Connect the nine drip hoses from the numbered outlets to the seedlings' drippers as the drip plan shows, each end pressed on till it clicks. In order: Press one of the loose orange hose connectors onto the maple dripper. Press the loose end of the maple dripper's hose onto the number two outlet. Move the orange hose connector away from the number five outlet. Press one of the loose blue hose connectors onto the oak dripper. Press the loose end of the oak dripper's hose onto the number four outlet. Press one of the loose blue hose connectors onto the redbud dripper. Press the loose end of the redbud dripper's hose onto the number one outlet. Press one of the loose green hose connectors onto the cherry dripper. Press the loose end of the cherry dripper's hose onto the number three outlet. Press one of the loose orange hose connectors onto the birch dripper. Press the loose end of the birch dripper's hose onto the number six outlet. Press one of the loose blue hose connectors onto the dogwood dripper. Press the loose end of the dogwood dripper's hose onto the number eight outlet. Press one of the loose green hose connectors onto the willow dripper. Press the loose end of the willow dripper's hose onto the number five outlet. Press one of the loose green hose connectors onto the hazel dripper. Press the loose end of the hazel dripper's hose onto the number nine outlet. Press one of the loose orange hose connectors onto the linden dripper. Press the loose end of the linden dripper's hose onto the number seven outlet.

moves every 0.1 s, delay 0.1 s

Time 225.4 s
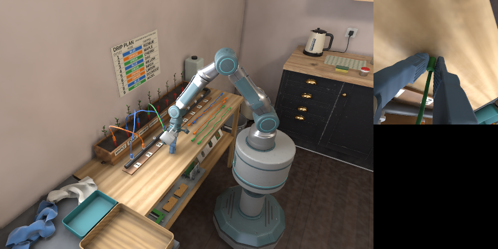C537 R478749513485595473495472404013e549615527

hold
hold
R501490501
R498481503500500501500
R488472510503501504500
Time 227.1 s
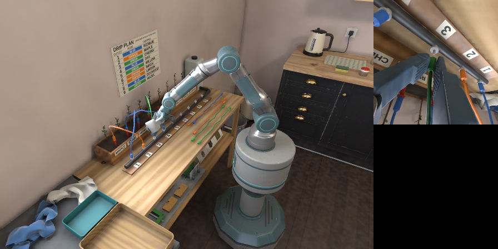C537 R450731535457590501489496401012e552613529

hold
hold
R501501499501501500500
R500503499
R500505499502501501500
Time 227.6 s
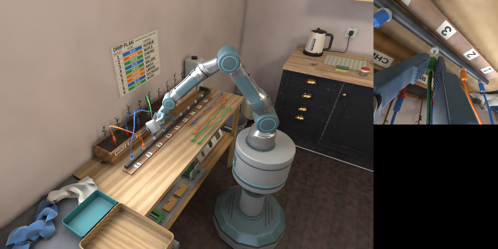C537 R450732535457590502488497401012e552613528

R500505501
R501504500
R502504500
R502504500
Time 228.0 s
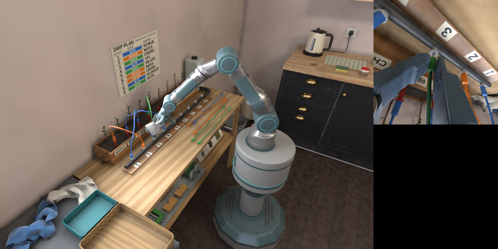C537 R450734535456590504487498401012e551614528

R501504501
R501504501
R501505500
R501506500
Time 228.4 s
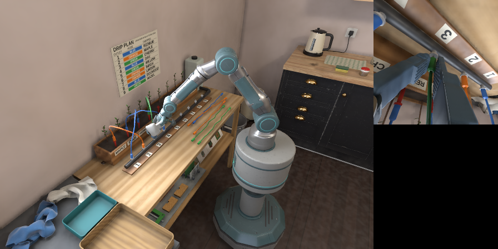C537 R450736535456590504487498401012e550615528

R501507500
R501508500
R501509500
R501509500
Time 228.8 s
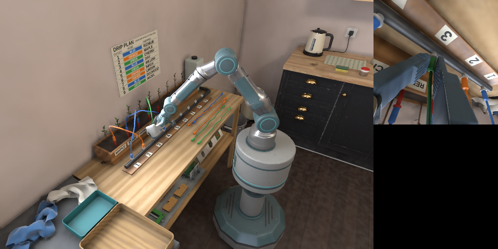C537 R450737535455589504487498401012e549616528

R502510500
R501499500500500500500
R501499500500500499500
hold
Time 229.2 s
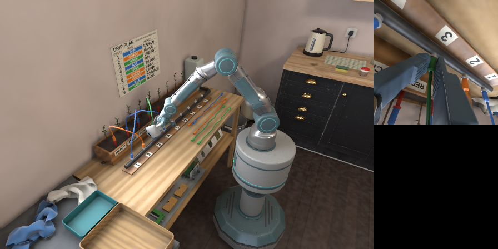C537 R449737535455589504487498401012e549616528

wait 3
R502498500
R502496500
hold
hold
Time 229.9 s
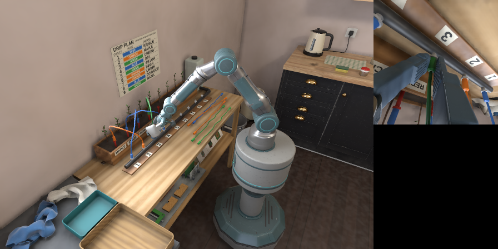C537 R450737535456590504487498401012e549615528

R502498500
hold
hold
hold
R501499500
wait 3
R501499500500500500514
R501499500500500500512
hold
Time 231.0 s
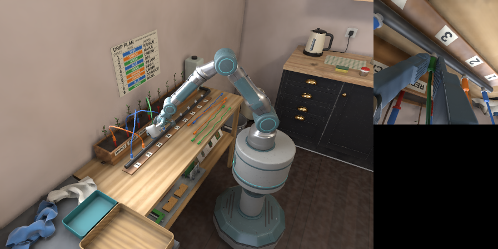C537 R450737535456590504487498401018e549615528

hold
R503497500
R511494498
R521490496500500499500
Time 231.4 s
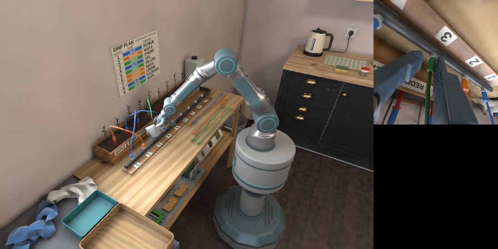C537 R450737535456590504487498401024e549615528

R531488495500499497500
R539488496501497495500
R548489498502495491500
R554490503504494488500
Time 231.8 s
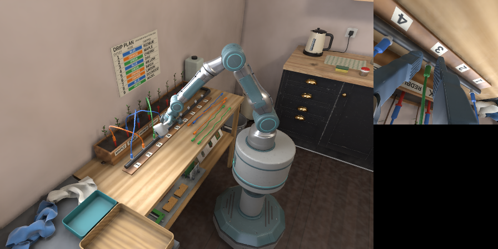C537 R466733533462592504491500400024e560608527

R555492515504493486500
R552495528504493485500
R546497539504493485500
R540498544504493486500
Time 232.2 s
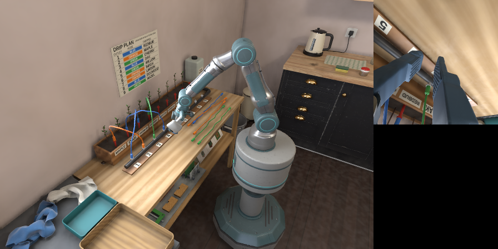C537 R487731542479598507502507400024e570603529

R538499547504493486500
R537500548504493486500
R537500548505493485500
R537500549505493485500
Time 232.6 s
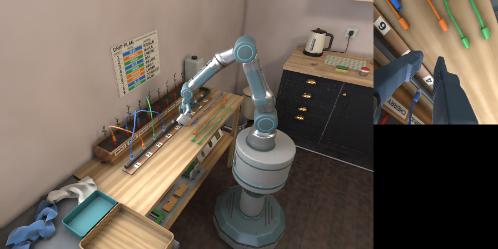C537 R501731561497599510513511401024e572603535

R536500549505493486500
R536499549505493486500
R536499548505493485500
R536499549505493485500
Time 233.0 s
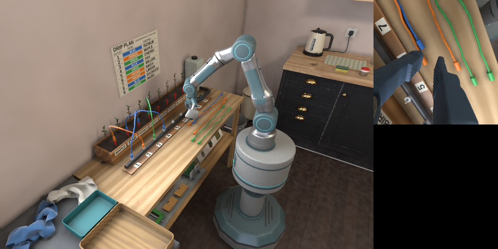C537 R514731578512598515524512404024e572604540

R537499549506493485500
R537498549506493485500
R536498548506493485500
R535498549505493486500
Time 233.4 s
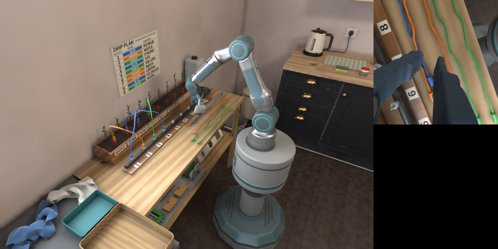C537 R529731598529593523536512407024e570606547

R536498549505493486500
R537498549505492485500
R535498548506492485500
R535498548506493485500
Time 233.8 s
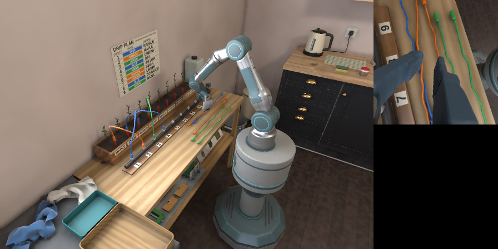C537 R543731618544584532547509412024e569609555

R535498548505493486500
R536498549505493486500
R535497549505492486500
R534497548505492486500
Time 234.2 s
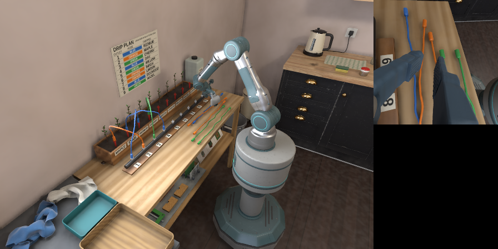C537 R558730638555572542557504418024e568613564

R535498548505493486500
R534499547506493487500
R532503545505493487500
R529508540505493487500
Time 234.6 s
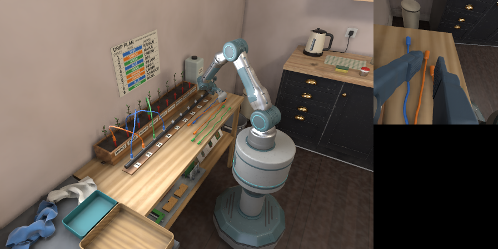C537 R571730657563559551565497424024e568618575

R523516531504494489500
R516520520504495491500
R510522510503496493500
R505519504502497495500
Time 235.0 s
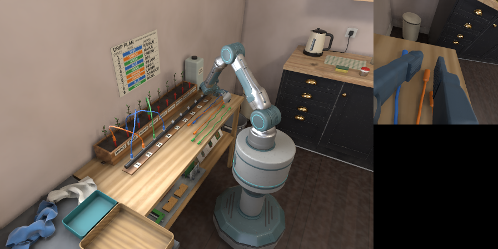C537 R580738669566546559570490429024e566629587

R502511501
hold
hold
hold
hold
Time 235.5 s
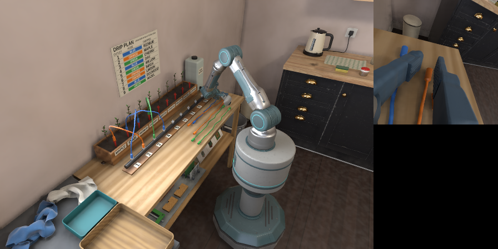C537 R580742669567544560570489430024e565632589

hold
R501499498
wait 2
R500499499500499500494
R501503498
R503507497500499500500
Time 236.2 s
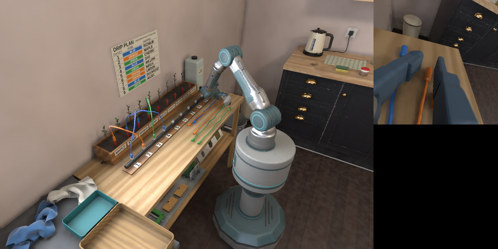C537 R580742669566544561571489430022e565632589

R503510497
R503510498
R502509499
R501506499
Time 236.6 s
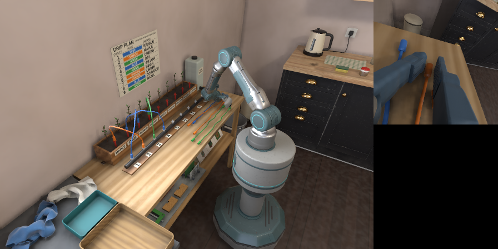C537 R581746668566544561571489431018e564635591

hold
hold
R501500498500500500482
hold
hold
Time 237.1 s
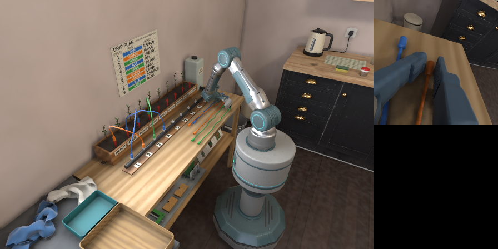C537 R581748668566544561571490431018e564635591

hold
hold
hold
R500490498
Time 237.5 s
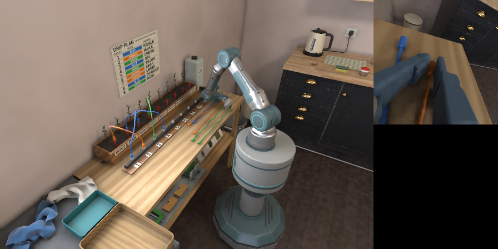C537 R581748668566544561571489431012e564636591

R499480496499500502500
R495466490496500505500
R491459483492501509500
R486455476489502512500
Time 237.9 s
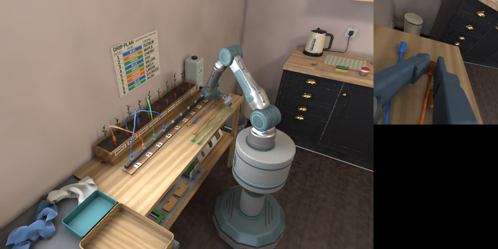C537 R580741667565547560572490431012e566629587

R484454474487503514500
R483455473486503515500
R483455473486502515500
R483455473486502515500
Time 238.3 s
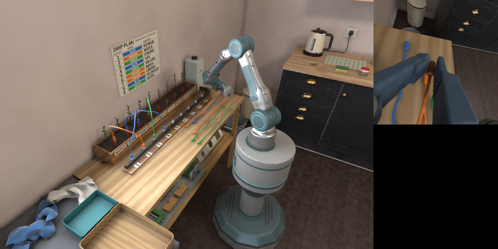C537 R573721656554570547571491431012e580609566

R483454473486502515500
R483454472486503515500
R482454472486503515500
R481455471486503515500
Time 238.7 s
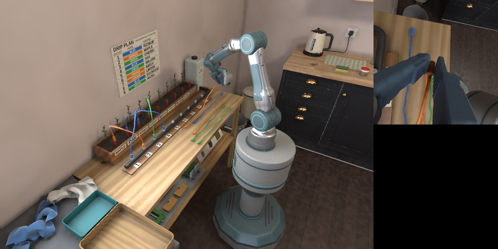C537 R567705646541585533571493430012e588603557

R480456469486502515500
R478459465486502515500
R475462462486502515500
R472468459486502514500
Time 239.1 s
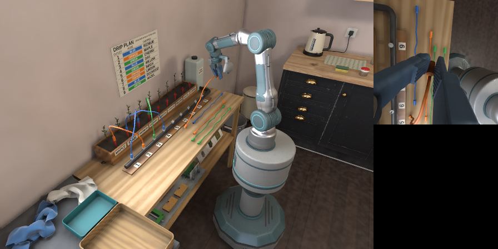C537 R559687634523596515571494430012e594599548

R470473456487502513500
R468480454488502512500
R467484452488502512500
R466489452488502511500
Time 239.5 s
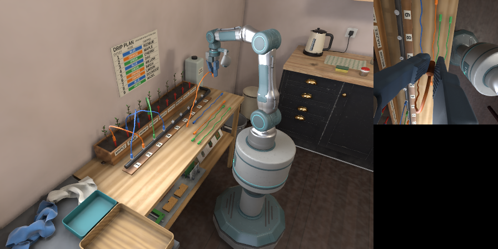C537 R545676614504600497570495429012e598597540

R466491452489502511500
R466493451490501511500
R466493451490501511500
R465492451490502511500
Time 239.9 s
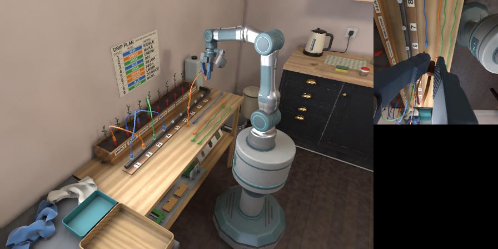C537 R531673595489598483569496428012e600596535

R465492452489502510500
R467492453490501510500
R470493457491501510500
R477494466493501508500
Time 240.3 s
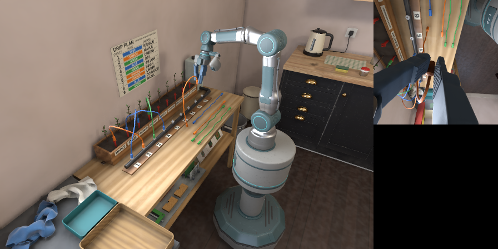C537 R517670577476593472568496427012e602595532

R484496476494501506500
R491498487
hold
hold
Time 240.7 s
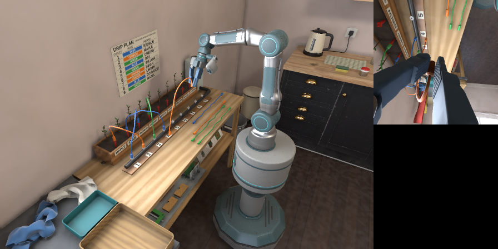C537 R510669568469589466568496427012e602595531

hold
hold
hold
R504507498
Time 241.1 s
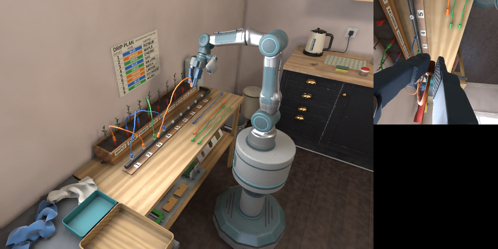C537 R511669568469589466568495427012e602595531

R505518499
R498529503
R487535510
R473534517
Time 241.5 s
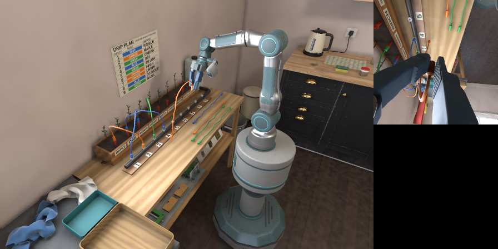C537 R511676569469589466568496427012e601595532

R463529522
R458525524
R456523524
R455520523500501501500
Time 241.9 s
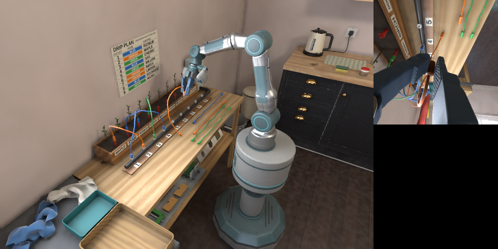C537 R497689577470589465568495427012e586600544

R454519522
R453518521
R452518519
R451516515
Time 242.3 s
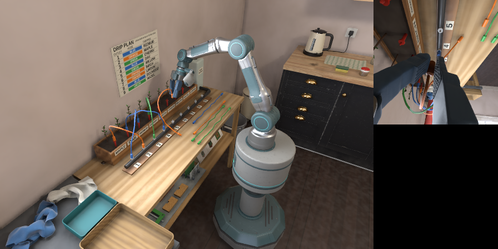C537 R478698587470589465568494427012e569609555

R453516512
R463517508
R475519505
R487519502
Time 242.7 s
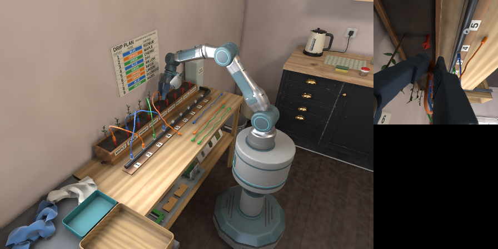C537 R460706593470589465568494427012e554621563

R494517501
R498510499
hold
hold
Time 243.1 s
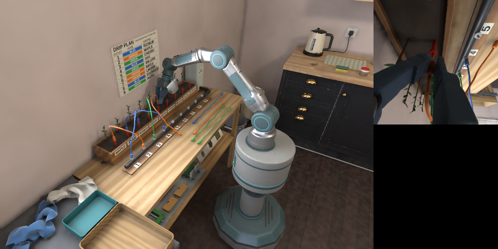C537 R456713594469589465568495427012e550625565

R501498499
R501499499
hold
hold
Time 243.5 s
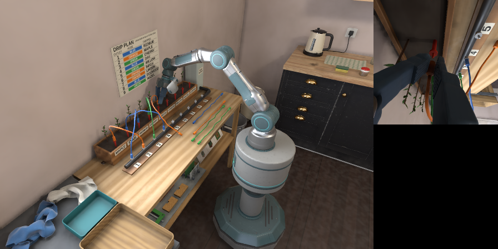C537 R456713594469589466568495427012e550625565

hold
hold
hold
hold
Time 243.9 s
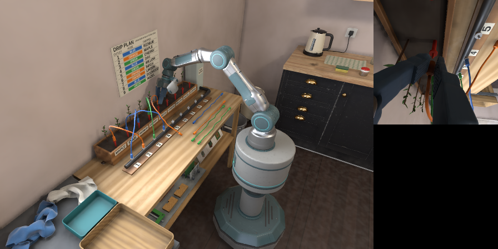C537 R456713594469589466568495427012e550625565

hold
R501500499
R501503498
R501505498499499501500
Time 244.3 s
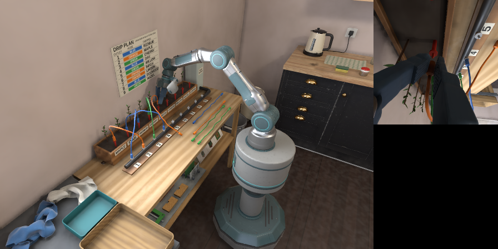C537 R456713594469589466568495427012e550625565

R500505498
R501505499
R501505499
R501505499
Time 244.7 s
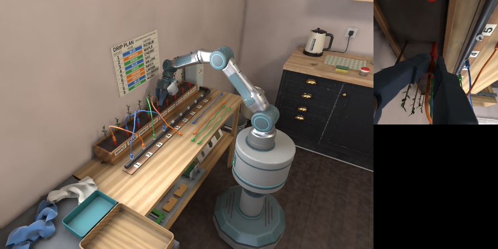C537 R456716593469588464569495427012e550626566

R501505499
R501505499
R501506499
R501507499
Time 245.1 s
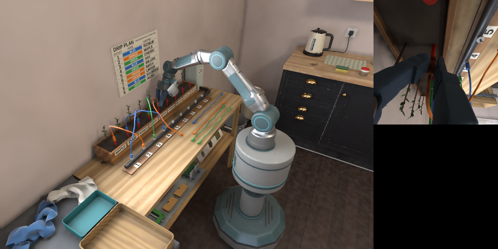C537 R456718593468588464569495427012e549626566

R501508499
R501510499
R501509499
R501511499
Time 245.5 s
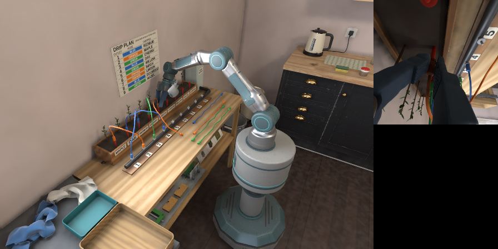C537 R456719593468588464569496427012e549627566

R500499499
hold
hold
hold
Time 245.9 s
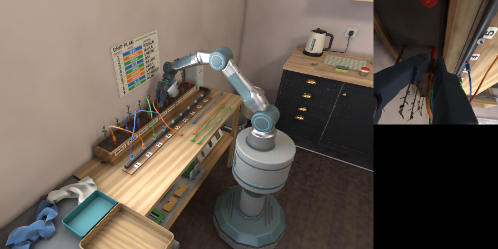C537 R456719593469588464569495428012e549627566

hold
hold
R501498499
R501497499
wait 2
R500496499500500500514
R500496499500500500512
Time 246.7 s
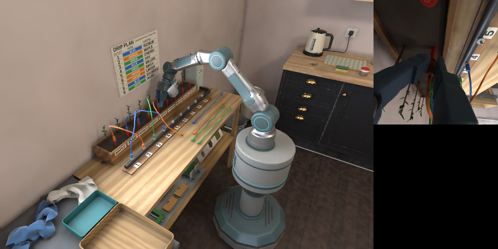C537 R456719593469588464569495427012e549627566

hold
hold
R501499499
R501499499
R504498502
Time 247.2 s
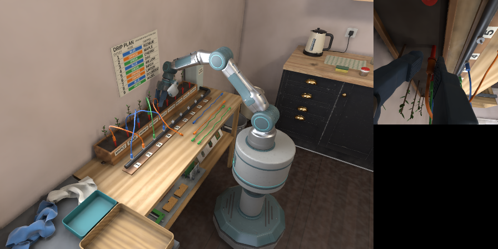C537 R456718593469588464569495427024e549627566

R510495506
R519494506502501499500
R526496501504503496500
R529502489507504492500
